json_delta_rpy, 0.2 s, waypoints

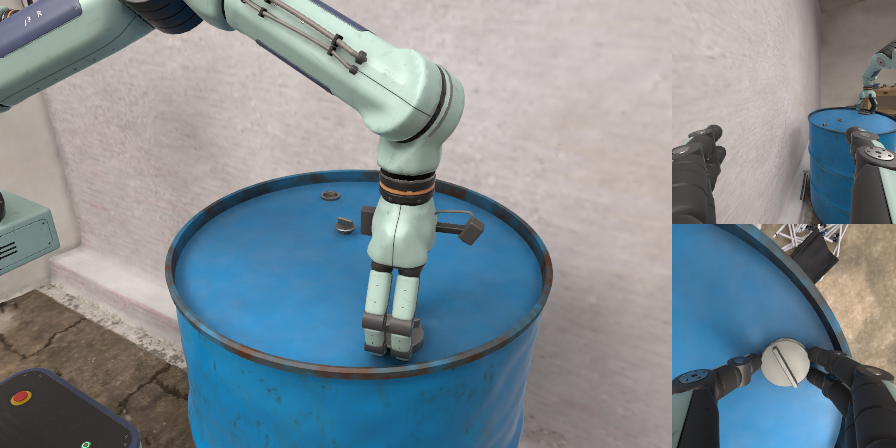R 253 -873 878, 0 0 -100, -97 -26 0, 58, tips 0 -41 176, 15 39 178, -15 41 178. L 559 95 1110, 39 -92 -7, -92 -39 -2, 152, tips 0 92 177, 15 -91 178, -15 -91 178. Camera -238 -1104 1306, 74 49 -47, 55 -84 -1

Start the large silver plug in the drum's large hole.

{"right": {"position": {"x": -1.3, "y": 0.2, "z": -1.1}, "rotation": {"roll": 0.2, "pitch": 0.2, "yaw": -25.5}, "grip": 0.29, "thumb": {"thumb_x": 0.0, "thumb_y": 13.8, "thumb_z": -2.8}, "index": {"index_x": 0.0, "index_y": -10.6, "index_z": -1.8}, "middle": {"middle_x": 0.0, "middle_y": -11.5, "middle_z": -1.8}}, "left": {"position": {"x": -0.1, "y": 0.0, "z": 0.2}}}
